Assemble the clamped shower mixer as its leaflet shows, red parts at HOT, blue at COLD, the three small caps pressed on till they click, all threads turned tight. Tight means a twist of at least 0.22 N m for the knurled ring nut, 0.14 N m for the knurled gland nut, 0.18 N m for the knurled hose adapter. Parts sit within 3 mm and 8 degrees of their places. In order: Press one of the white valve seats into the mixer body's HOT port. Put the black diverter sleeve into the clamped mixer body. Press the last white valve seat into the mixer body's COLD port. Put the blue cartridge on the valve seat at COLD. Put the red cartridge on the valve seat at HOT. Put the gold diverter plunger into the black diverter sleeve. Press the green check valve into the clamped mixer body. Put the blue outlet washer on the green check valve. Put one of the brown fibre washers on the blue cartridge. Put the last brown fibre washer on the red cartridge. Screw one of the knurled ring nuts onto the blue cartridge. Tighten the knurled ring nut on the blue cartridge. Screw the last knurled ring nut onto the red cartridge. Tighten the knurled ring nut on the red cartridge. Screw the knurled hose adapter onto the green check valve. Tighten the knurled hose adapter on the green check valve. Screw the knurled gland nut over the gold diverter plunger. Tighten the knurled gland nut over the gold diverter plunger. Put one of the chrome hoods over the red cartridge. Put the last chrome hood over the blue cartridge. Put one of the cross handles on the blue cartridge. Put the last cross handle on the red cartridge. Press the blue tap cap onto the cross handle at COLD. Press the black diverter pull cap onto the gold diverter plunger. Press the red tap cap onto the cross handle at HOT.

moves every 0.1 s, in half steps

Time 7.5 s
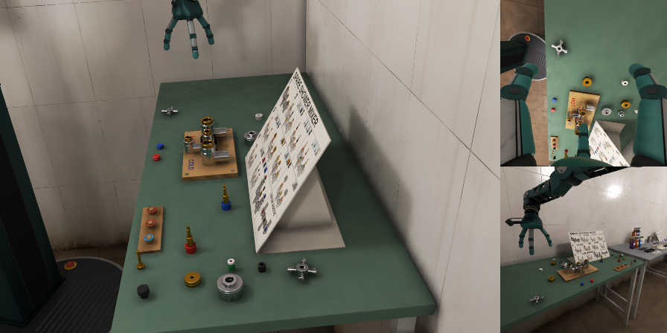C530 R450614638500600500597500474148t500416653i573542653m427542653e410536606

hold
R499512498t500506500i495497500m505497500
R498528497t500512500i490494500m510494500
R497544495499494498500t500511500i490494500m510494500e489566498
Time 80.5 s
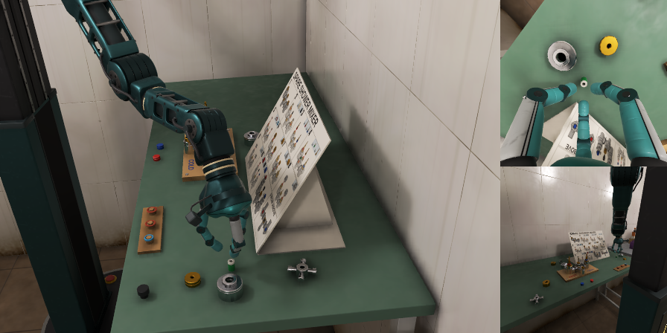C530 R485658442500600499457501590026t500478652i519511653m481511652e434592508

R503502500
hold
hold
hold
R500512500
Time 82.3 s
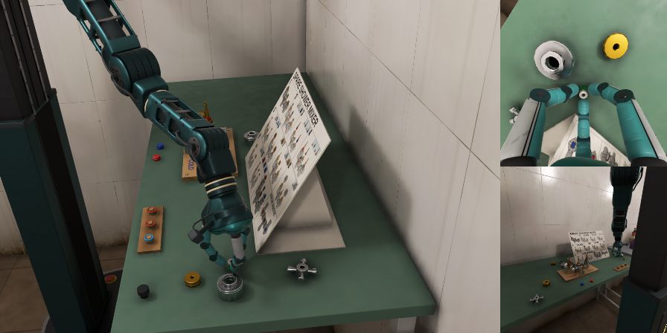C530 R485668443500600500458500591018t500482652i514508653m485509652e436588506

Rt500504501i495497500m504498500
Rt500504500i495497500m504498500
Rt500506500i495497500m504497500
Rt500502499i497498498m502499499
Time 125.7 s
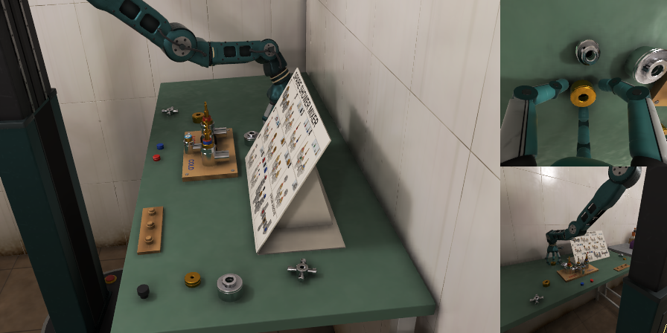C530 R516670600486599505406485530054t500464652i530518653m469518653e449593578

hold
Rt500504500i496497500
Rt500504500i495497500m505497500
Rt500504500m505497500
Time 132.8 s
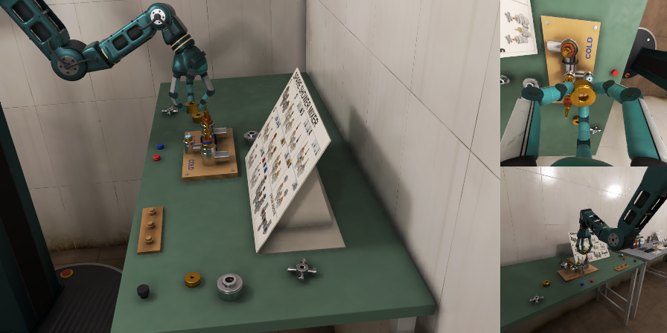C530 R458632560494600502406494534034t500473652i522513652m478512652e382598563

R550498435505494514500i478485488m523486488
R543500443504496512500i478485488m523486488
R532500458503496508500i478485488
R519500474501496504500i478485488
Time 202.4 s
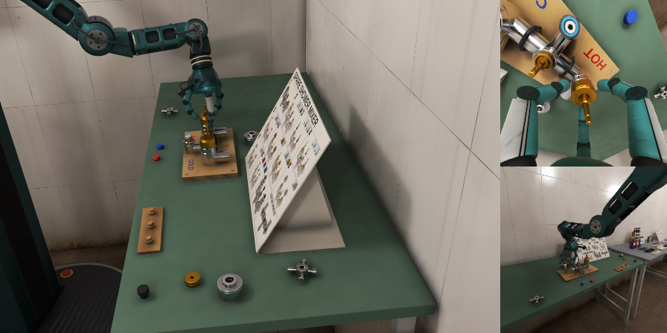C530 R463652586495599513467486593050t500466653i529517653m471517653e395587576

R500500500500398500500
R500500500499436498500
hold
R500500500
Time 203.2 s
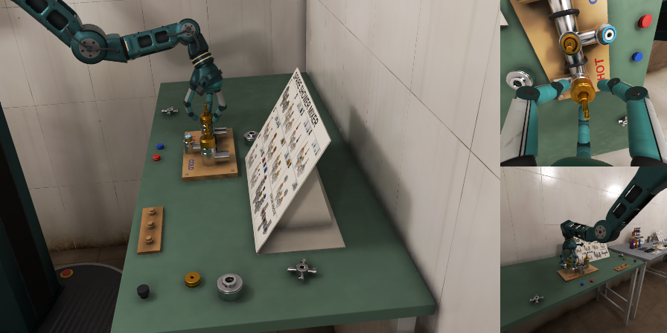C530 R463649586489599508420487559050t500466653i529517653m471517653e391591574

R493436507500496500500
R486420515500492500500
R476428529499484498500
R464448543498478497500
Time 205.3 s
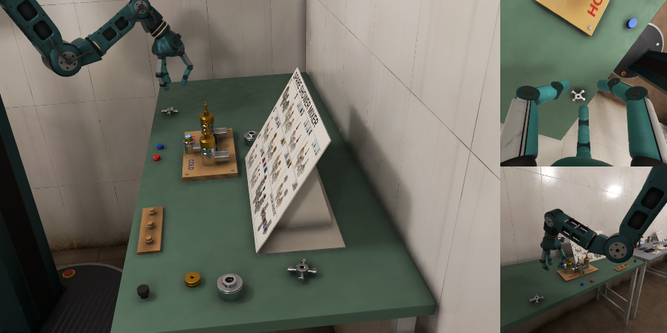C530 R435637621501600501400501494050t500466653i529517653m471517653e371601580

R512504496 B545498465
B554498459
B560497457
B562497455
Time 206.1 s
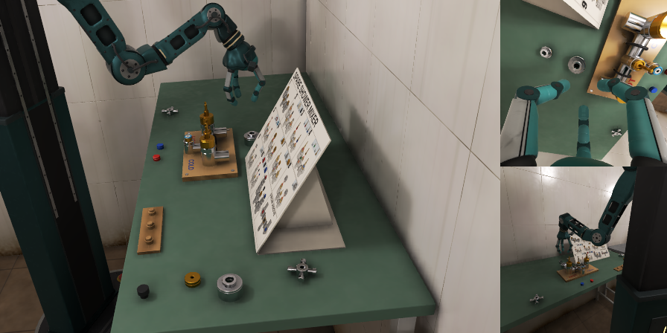C530 R493638583500600501401500516050t500466653i529517653m471517653e419601559

B526498484
R491496504 B512499493
hold
hold
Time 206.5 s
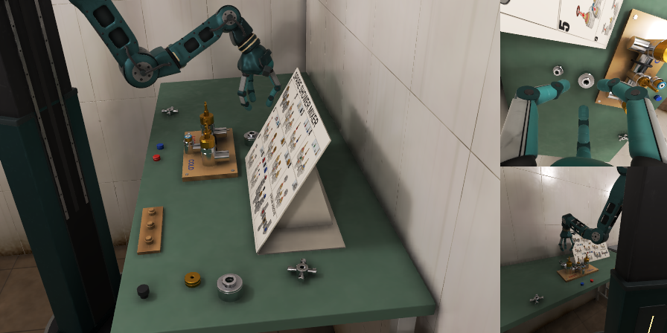C530 R500638576500600501402499519050t500466653i529517653m471517653e425601555

hold
hold
hold
hold
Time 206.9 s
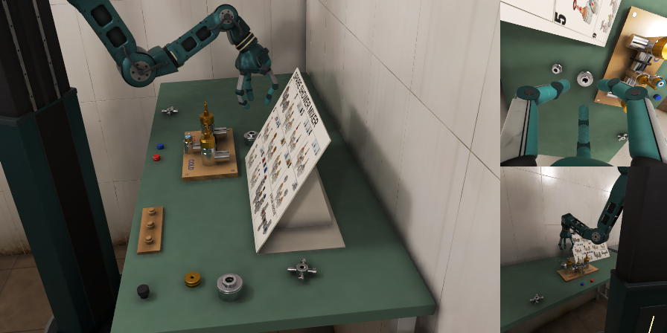C530 R499637577500600501402500519050t500466653i529517653m471517653e425601555

hold
hold
hold
R505506511501480502500 B500500500
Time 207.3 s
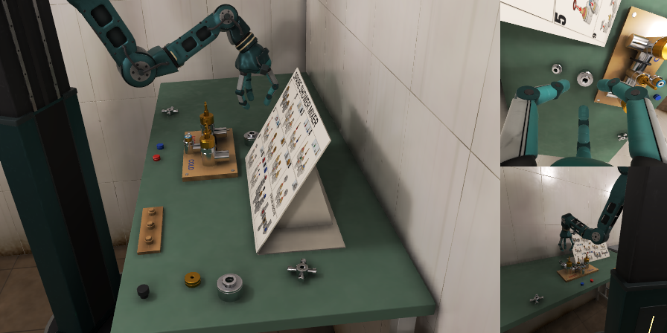C530 R499637577500600501402500519050t500466653i529517653m471517653e425601555

R512516524500462503500
R519530538499464506500
R528540549500472507500
R542548542500484510500
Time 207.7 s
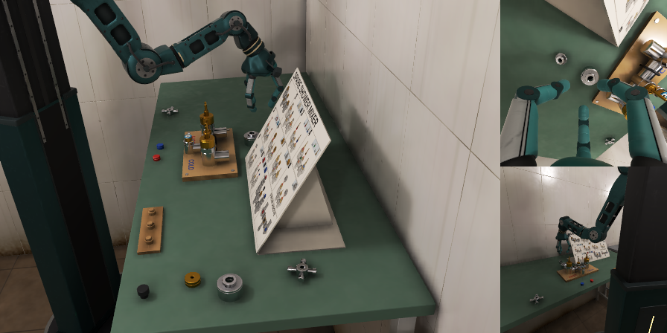C530 R503643585496600500400496495050t500466653i529517653m471517653e429599557

R555550525500498510500
R560550499500512510500
R557546477500524507500
R544536472501534504500
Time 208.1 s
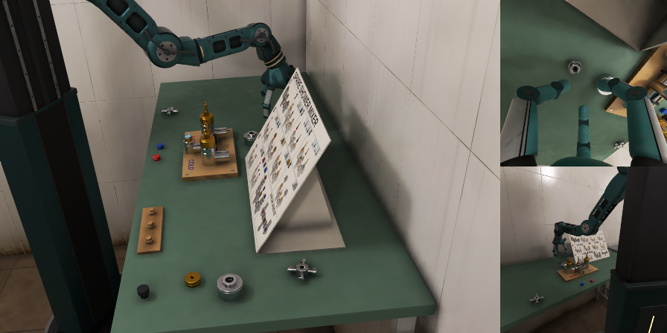C530 R515654586487599500401487501050t500466653i529517653m471517653e443590561

R527524479501538502500
R512510489500526500500
hold
hold
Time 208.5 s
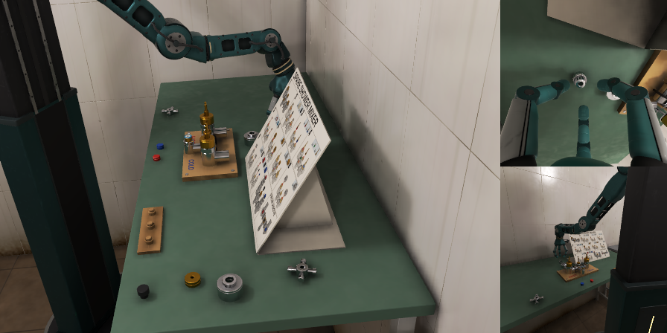C530 R518657583486599502403486519050t500466653i529517653m471517653e448586562

hold
R502516499
R503530500502502499500
R500538500
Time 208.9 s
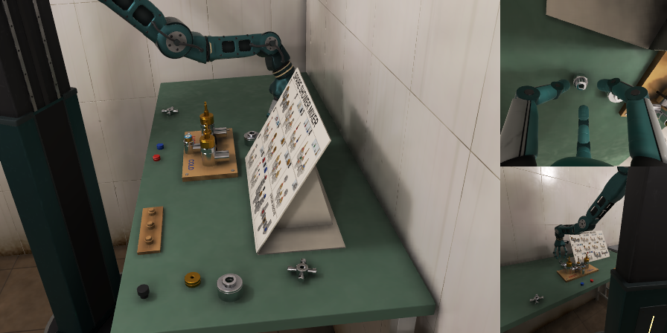C530 R518660583487599503403486519050t500466653i529517653m471517653e449586562

R500538500500500500500
R500530500
R500520500
R500510500
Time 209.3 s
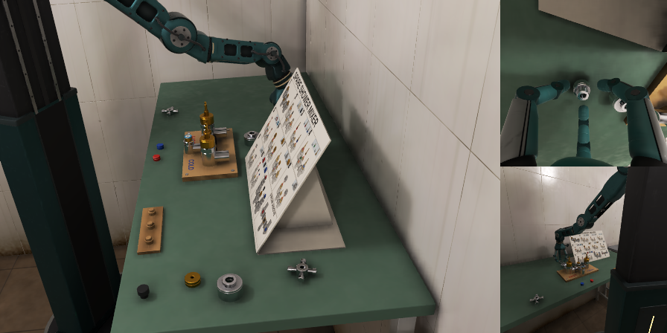C530 R518667583486599503403486519050t500466653i529517653m471517653e452583563

hold
hold
hold
Rt500505500i495497500m505497500
hold
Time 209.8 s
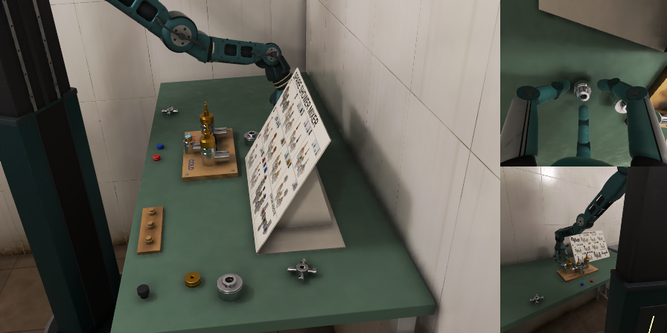C530 R518667583487599503403486519048t500467653i528516653m472516653e452582563

Rt500505500i495497500
Rt500505500i495497500m505497500
Rt500505500i495497500m505497500
Rt500505500i495497500
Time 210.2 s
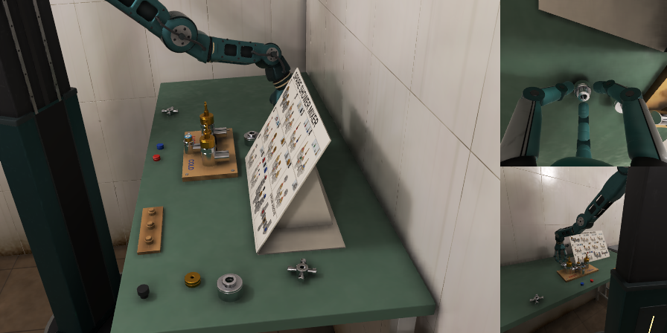C530 R518667583487599503403486519034t500474653i522513653m478513653e452582563

Rt500505500i495497500m505497500
Rt500505500i495497500m505497500
Rt500505500i495497500m505497500
Rt500505500i495497500m505497500
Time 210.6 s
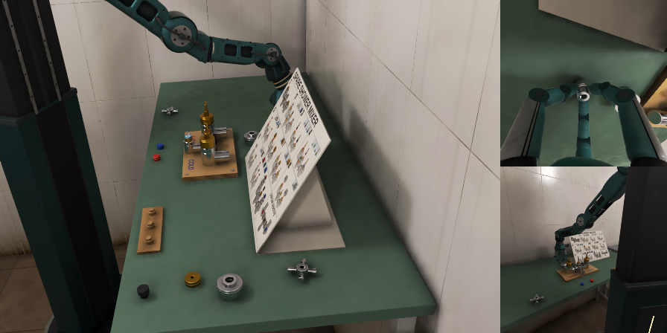C530 R518667583487599503403486519022t500480653i516509653m484509653e452582563

Rt500500499i495497500m505497500
Ri497498499m501500499
Rt500511495i487492492m513492492
Rt500521491i476486483m525486483
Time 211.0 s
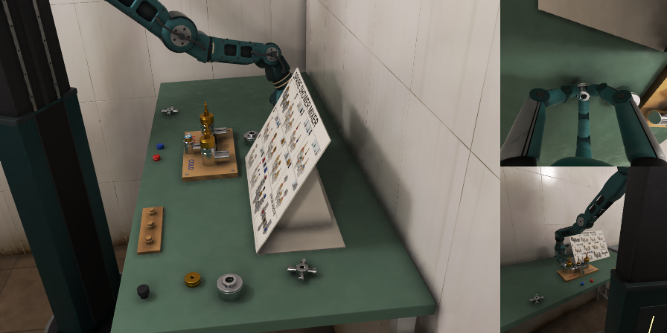C530 R518667583487599503403486519015t500484651i513507652m486508652e452582563

Rt500520490i475485482m526485482
Rt500516492i477487484m524486484
R500494500i476487483
R500478500
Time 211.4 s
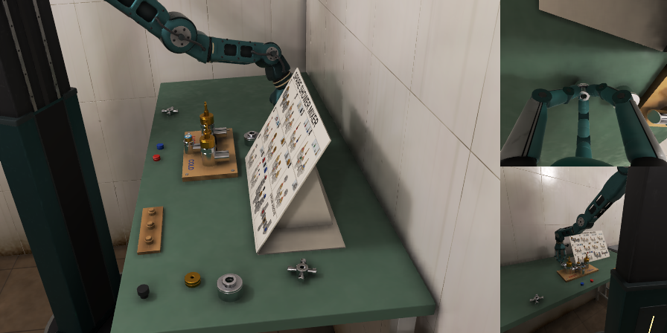C530 R518666583486599503403486519014t500485651i513507652m486508652e452583563

R500466500m524487484
R500460500
R499468498t500516492i474486482m526486483
Rt500519490i472485479m529485480
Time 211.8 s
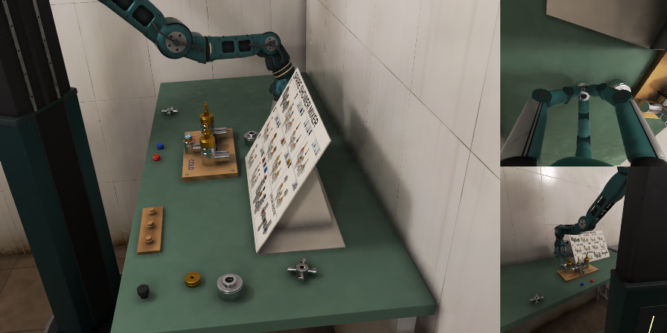C530 R518659583487599503403487519014t500485651i513507653m486508652e449586562

Rt500521488i469483476m531483477
Rt500522487i468483474m533483475
Ri468483474m533483475
Rt500523486i469482475
B500500501
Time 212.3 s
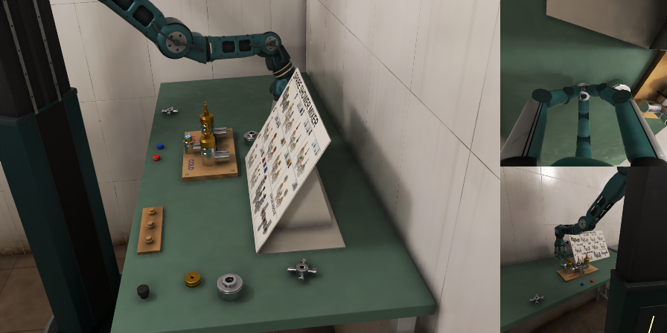C530 R518659583487599503403486519014t500485651i513507653m486508652e449586562

B500500508
B500500523
R500500503 B500500540
B500500553
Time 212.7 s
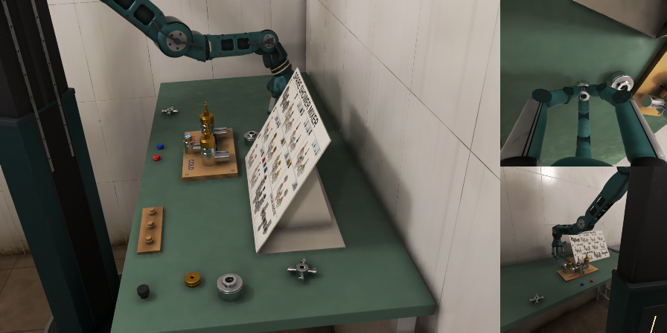C530 R516659592486599502402486513014t500485651i513507653m486508652e448586566

R499498506 B500500563
B500500569
B500500571
B500500567
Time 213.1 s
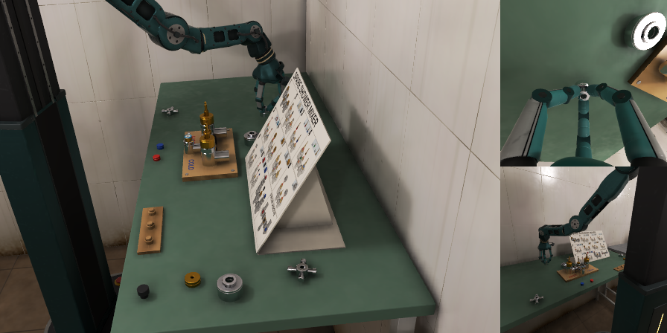C530 R505659619486599499401486493014t500485651i513507653m486508652e443586580

R499500498 B500500561
B500500550
B500500537
B500500520
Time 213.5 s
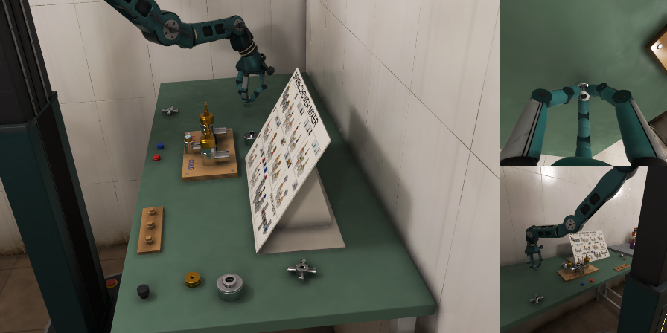C530 R492659638487599497403486478014t500485651i513507653m486508652e437586590

R502498496 B498500507
B490500500
B478500499
B465500500
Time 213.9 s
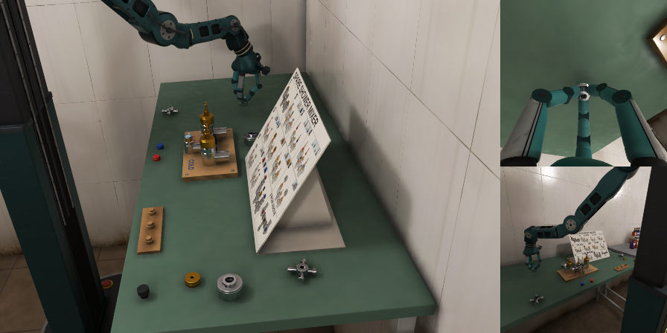C530 R488660639486599497404486477014t500485651i513507653m486508652e432586591

B454500500
R490494500 B445500501
B440500502
B437500502
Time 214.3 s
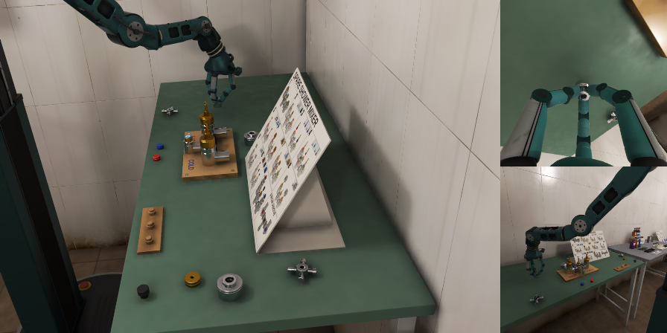C530 R463659638487599497404486476014t500485651i513507653m486508652e409586590

B436500502
B438500502
B443500503
B450500502
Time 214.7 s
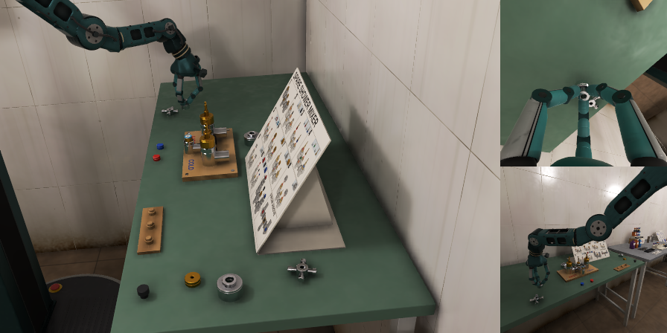C530 R436659638487599497404486476014t500485651i513507653m486508652e383586589

B459500502
B470500501
B483500501
hold
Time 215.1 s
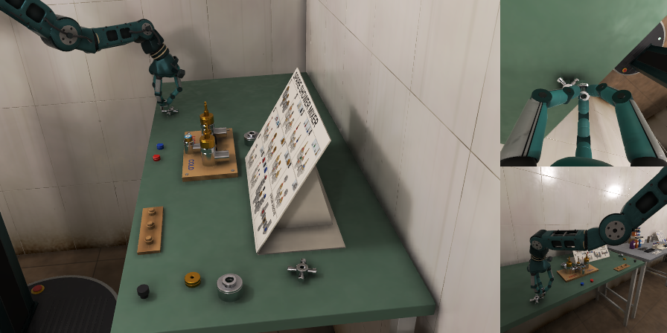C530 R422659637487599497404487475014t500485651i513507653m486508652e369586588

hold
hold
hold
R497498500
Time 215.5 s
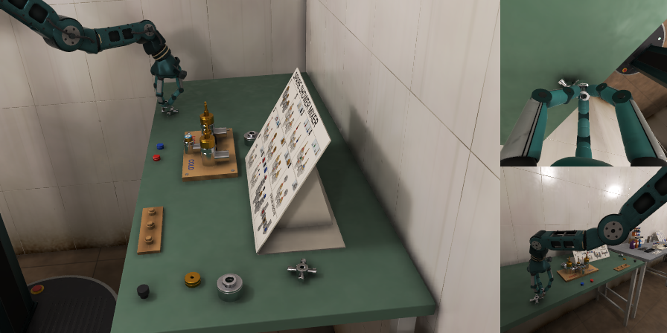C530 R423660637486599497404486475014t500485651i513507653m486508652e369586588

hold
hold
hold
R507496485500502500500
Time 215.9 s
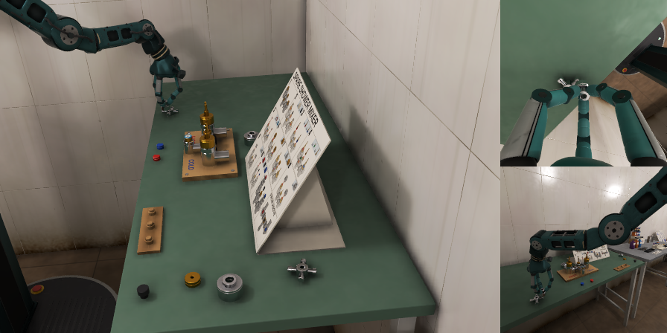C530 R423659637487599497404486475014t500485651i513507653m486508652e369586588

R512490469500504500500
R521486446500508500500
R528484426500512500500
R536482409500516500500
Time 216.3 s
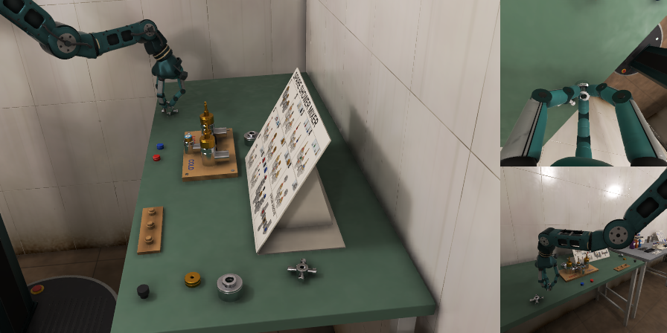C530 R427657627487599498403486481014t500485651i513507653m486508652e368590581

R540482398500518500500
R544482393498518501500
R543482391498518501500
R542480394500520500500
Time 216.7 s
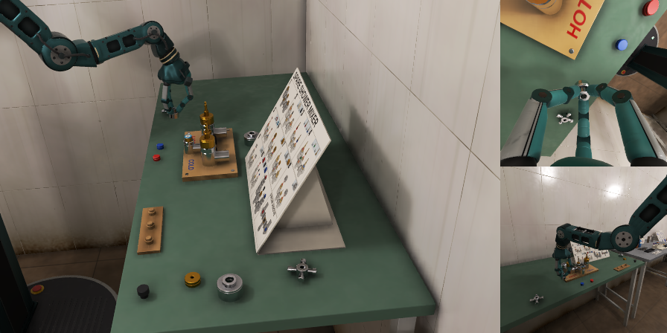C530 R436653604486599499401486494014t500485651i513507653m486508652e370594570

R541480392500520500500
R541480392498520501500
R542482394498520501500
R539486406500516500500
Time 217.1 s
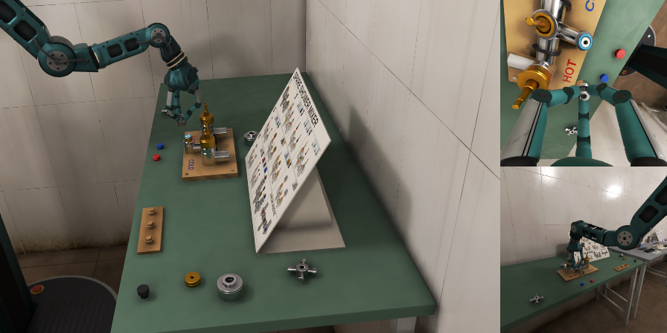C530 R445649581486599502401486510014t500485651i513507653m486508652e373594561

R533490418500514500500
R524496437497512500500
R517498458497508500500
R509498481
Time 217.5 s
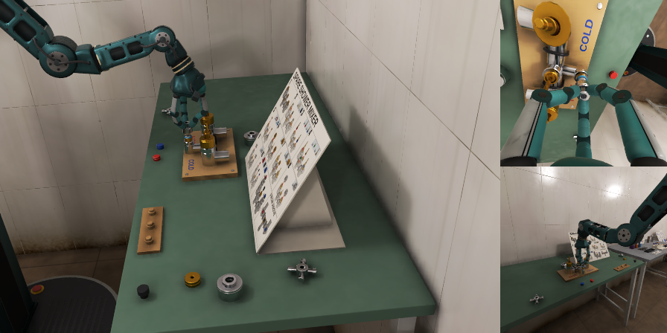C530 R451648567486599503403485518014t500485651i513507653m486508652e377593556

hold
R498500501
hold
hold
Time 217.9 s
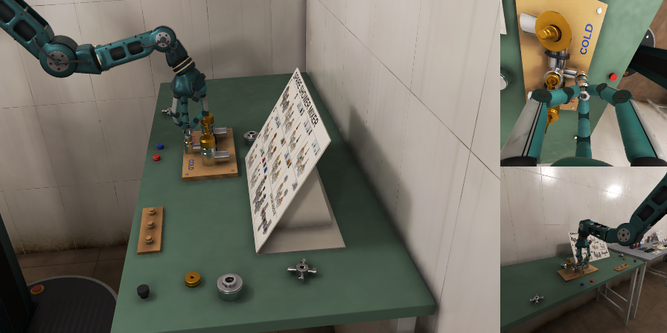C530 R451648566486599502403486518014t500485651i513507653m486508652e377593556

R496504501498500497500
R494508502495500493500
R494510502
R498512501
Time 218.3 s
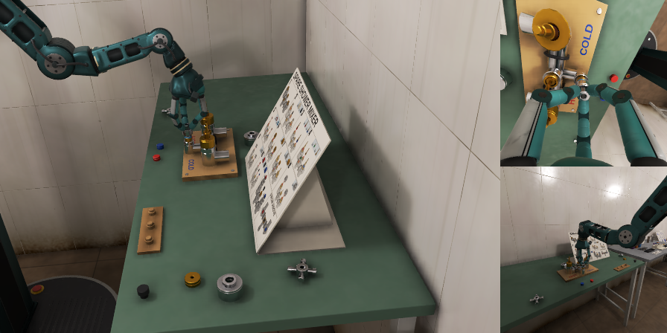C530 R450649566489599500402489518014t500485651i513507653m486508652e375594556

R500514500
R500514500499500498500
R499514498
R499512498
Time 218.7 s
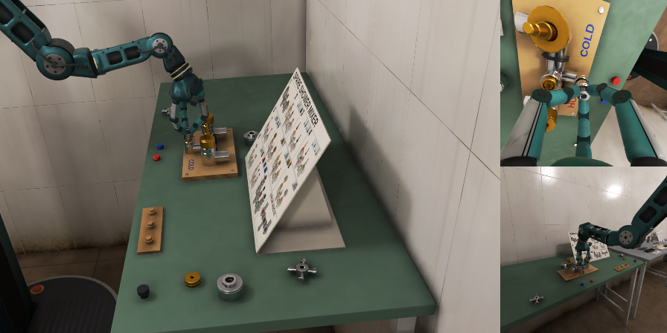C530 R450652566490599500402490519014t500485651i513508653m486508652e374594556

R498506501
hold
hold
R498504501501550502500
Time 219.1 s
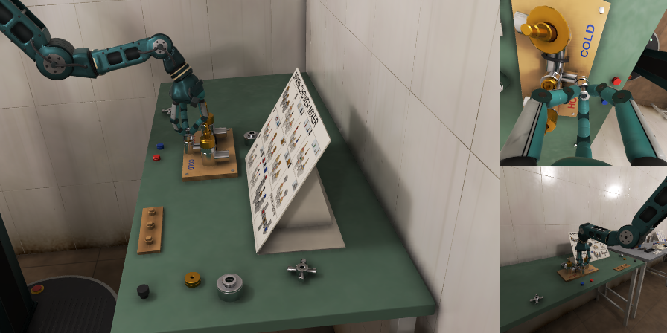C530 R450652566490599500402490519014t500485651i513508653m486508652e375594556

R497504500502598503500
R497504500501616502500
R497504500501620502500
R497504500503620500500
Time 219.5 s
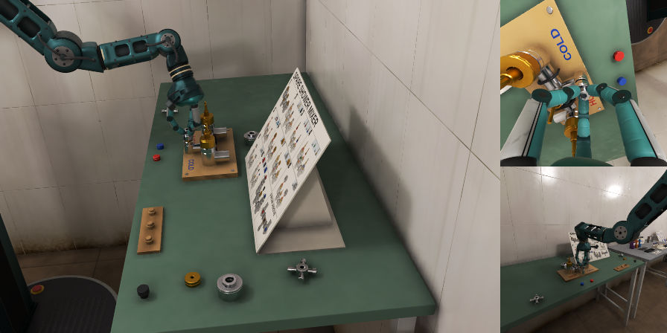C530 R450652566493599510444488582014t500485651i513508653m486508653e381590559

R498504501503620500500
R498504501501620502500
R498504501501620502500
R498504501501618502500
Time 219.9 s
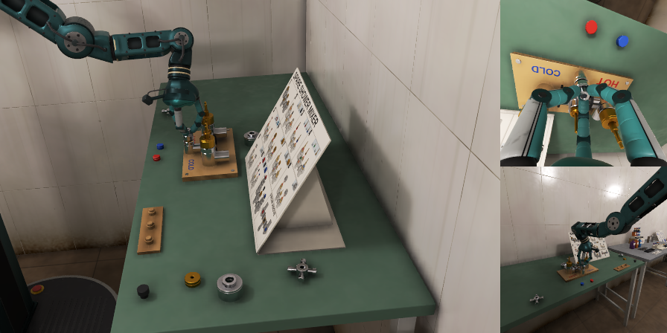C530 R450652566504599512528487595014t500485651i513508653m486508653e390581561

R498504501501620502500
R500504500501620502500
R500504500501620502500
R500504500501620502500
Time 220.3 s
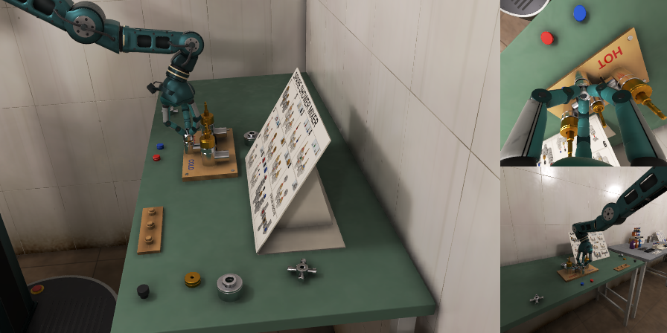C530 R450652566512599505591487539014t500485651i513508653m486508653e398572559

R500504500500620500500
R500504500500620500500
R499504498502618499500
R499504498502618499500
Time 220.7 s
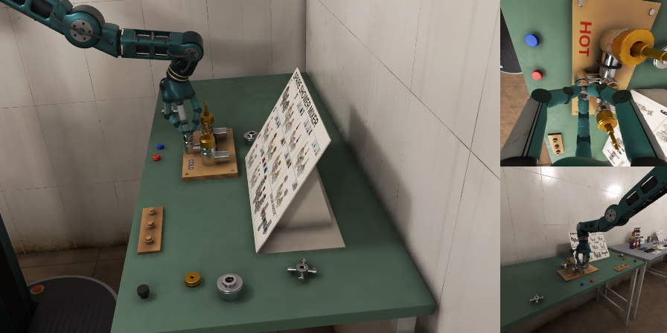C530 R450653566512599493588487455014t500485651i513508653m486508653e396576554

R499504498502620499500
R499504498501620502500
R499504498500620500500
R499504498500620500500
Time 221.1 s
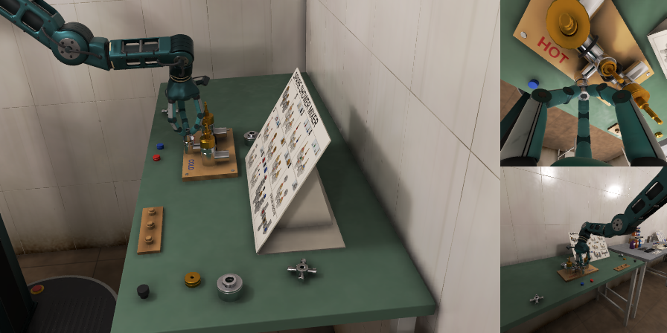C530 R450653566502599487521487403014t500485651i513508653m486508653e387585551

R498504497502620499500
R498504497500620500500
R496504498500620500500
R496504498500620500500
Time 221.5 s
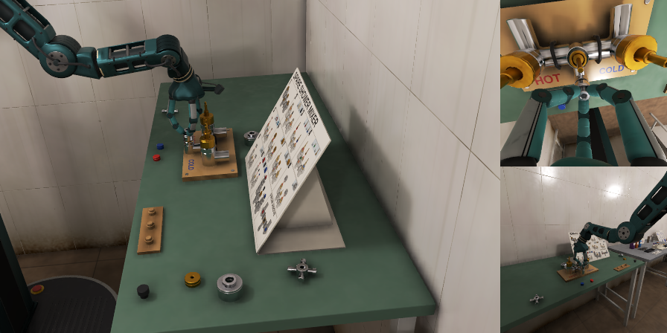C530 R450653566492599490439487422014t500485651i513508653m486508653e379592551

R497504500500610500500
R497504500500570500500
hold
hold
